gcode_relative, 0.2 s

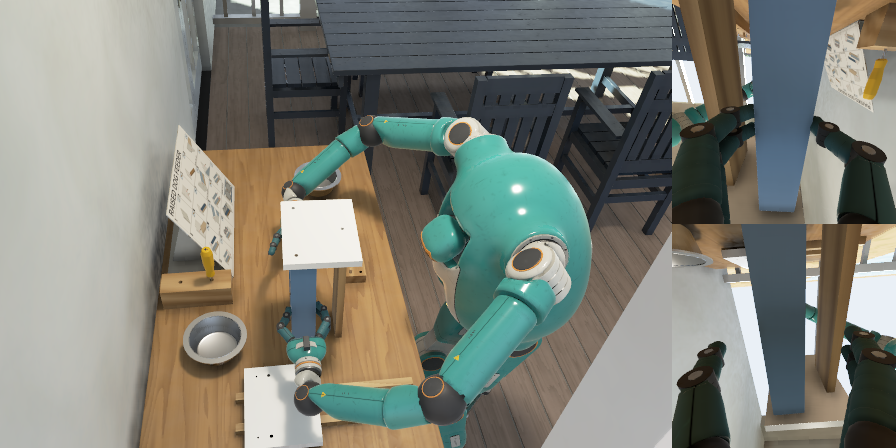R 490 -122 180, 1 100 0, -100 1 2, 126, tips 0 -75 146, 12 74 147, -12 74 147. L 499 84 172, -2 -100 1, 100 -2 -1, 53, tips 0 34 145, 12 -35 146, -12 -36 146. Base. Camera 576 954 1283, -12 -72 -68, -99 13 4

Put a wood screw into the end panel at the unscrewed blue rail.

T1 G91 G1 X-0.6 Y-6.3 Z5.3 A-2.1 B0.7 C-1.0 S120.9
T1 M100 (thumb) 0.0 9.3 0.1
T1 M100 (index) 0.0 -7.9 -0.1
T1 M100 (middle) 0.0 -7.9 -0.1
T2 G91 G1 X0.0 Y0.0 Z0.0 A0.0 B0.0 C0.0 S37.9
T2 M100 (index) 0.0 -1.5 1.7
